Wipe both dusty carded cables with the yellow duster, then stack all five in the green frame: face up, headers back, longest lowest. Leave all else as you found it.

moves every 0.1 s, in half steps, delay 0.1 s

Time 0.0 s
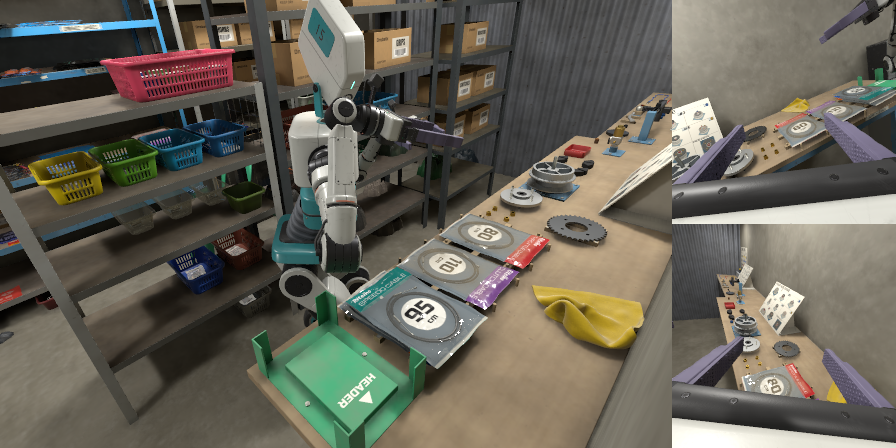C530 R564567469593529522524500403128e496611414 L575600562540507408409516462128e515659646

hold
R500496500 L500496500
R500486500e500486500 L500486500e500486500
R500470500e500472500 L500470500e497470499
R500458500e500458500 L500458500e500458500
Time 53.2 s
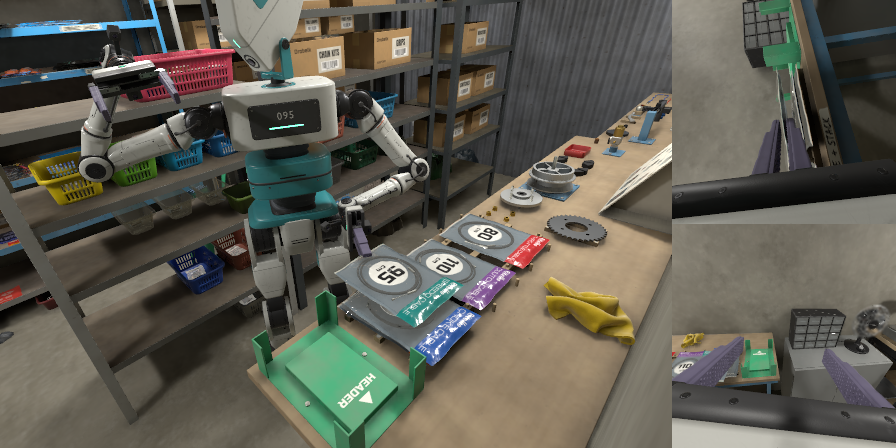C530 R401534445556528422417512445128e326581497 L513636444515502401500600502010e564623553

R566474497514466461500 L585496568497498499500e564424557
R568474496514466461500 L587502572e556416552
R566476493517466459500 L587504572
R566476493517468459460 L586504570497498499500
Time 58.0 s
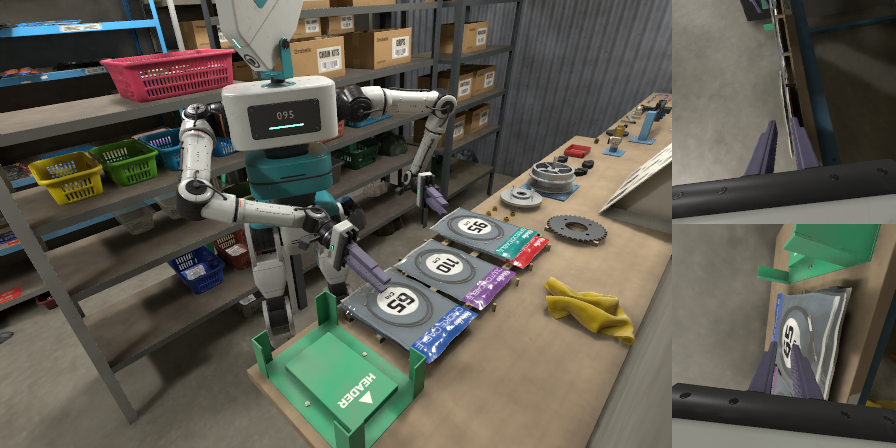C530 R521639417564530429480595523022e409592452 L582644516520500402500600500022e588572574

R476504524
R478500523
R479486520500500500500
R482472521496500497500
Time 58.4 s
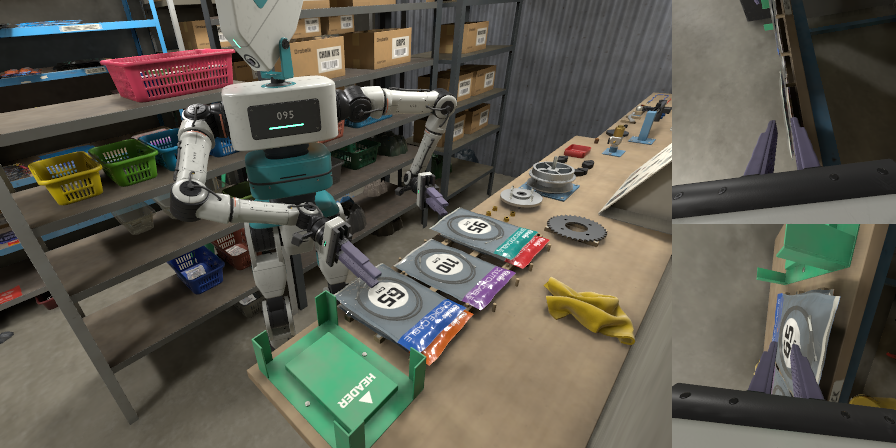C530 R516639422564530429480595523022e405592452 L582644516519500402500600500022e588572574

R470476534486500490500
R454490551479500482500e469536514
R444496561475500479500e468546521
R447498559475500479500e473548526
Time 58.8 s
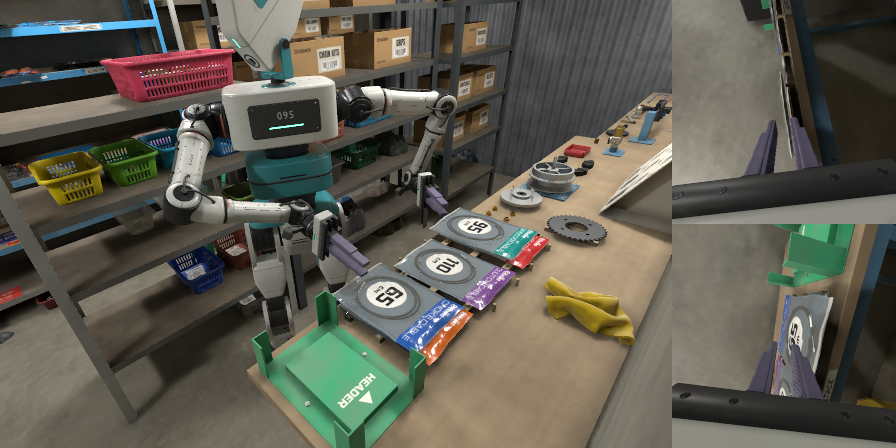C530 R509635430566519427487598514022e399596453 L582644516519500402500600500022e588572574

R464522544482500482500e486546525
R483544523490500489500e501540524
R497552506495500496500e510532519
R502546499
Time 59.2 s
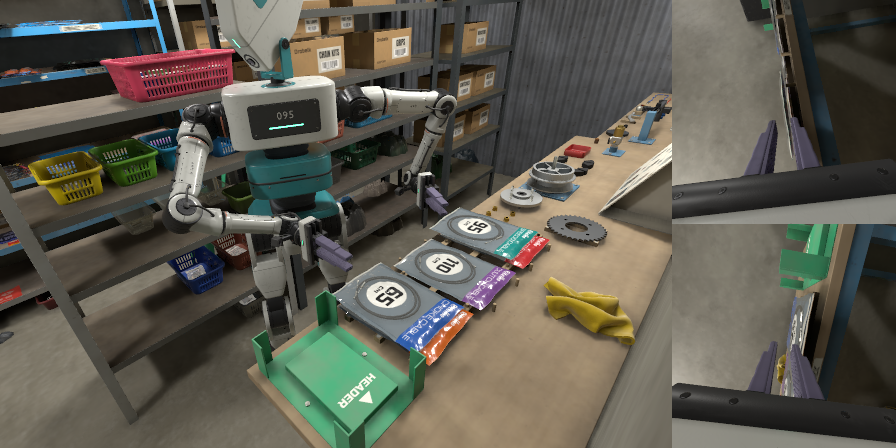C530 R501639439567502426499600501022e396605458 L582644516520500402500600500022e588572574

R503528496
hold
R500502500
hold
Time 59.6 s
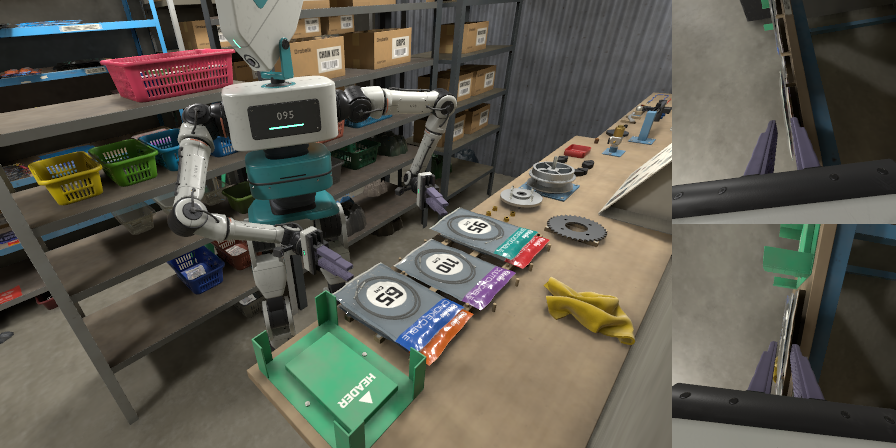C530 R501645439567501426500600500022e397608460 L582644516520500402500600500022e588572574

R502500499
R510500488
R518500479
R523500475
R525500474
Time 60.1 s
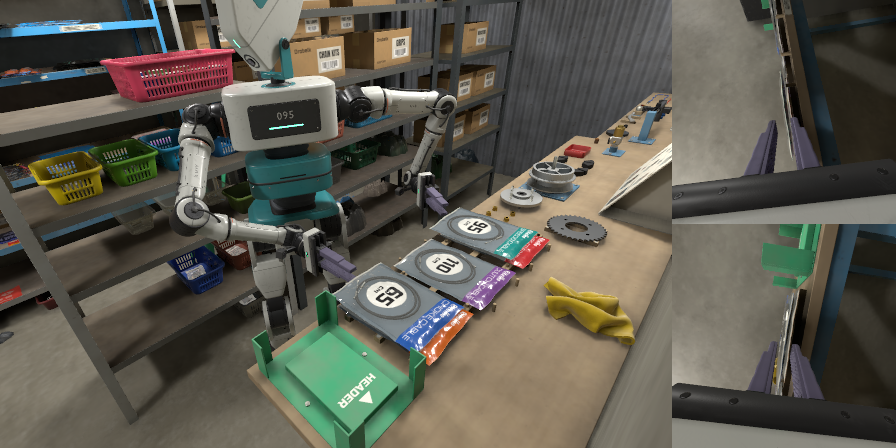C530 R504645436567501426500600500022e398608460 L582644516520500402500600500022e588572574

R522500473
R521500475
R513500486
R504500495
